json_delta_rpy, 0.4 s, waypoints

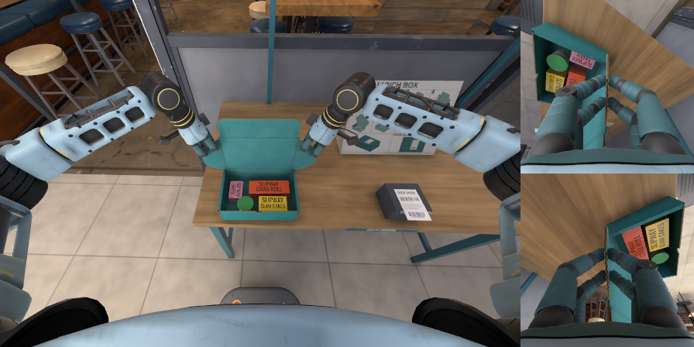R 537 -152 992, 17 22 -96, -90 44 -5, 0, tips 19 -7 130, 19 6 131, -19 8 130, -19 -5 131. L 536 161 993, 16 -22 -96, 89 45 5, 0, tips 19 6 131, 19 -7 130, -19 -8 130, -19 5 130. Base. Head 0 54. Camera 128 0 1432, 58 0 -81, 0 -100 0

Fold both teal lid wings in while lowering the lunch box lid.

{"right": {"position": {"x": -40.1, "y": 23.4, "z": -8.5}, "rotation": {"roll": 9.8, "pitch": -5.7, "yaw": -46.2}, "thumb": {"thumb_x": 0.0, "thumb_y": 14.4, "thumb_z": -7.5}, "index": {"index_x": 0.0, "index_y": -22.4, "index_z": -13.5}, "middle": {"middle_x": 0.0, "middle_y": -20.4, "middle_z": -11.5}, "ring": {"ring_x": 0.0, "ring_y": 22.3, "ring_z": -13.2}}, "left": {"position": {"x": -40.1, "y": -23.5, "z": -9.6}, "rotation": {"roll": -9.6, "pitch": -5.5, "yaw": 46.2}, "thumb": {"thumb_x": 0.0, "thumb_y": -14.3, "thumb_z": -7.5}, "index": {"index_x": 0.0, "index_y": 20.4, "index_z": -11.4}, "middle": {"middle_x": 0.0, "middle_y": 20.7, "middle_z": -11.5}, "ring": {"ring_x": 0.0, "ring_y": -18.4, "ring_z": -10.9}}}
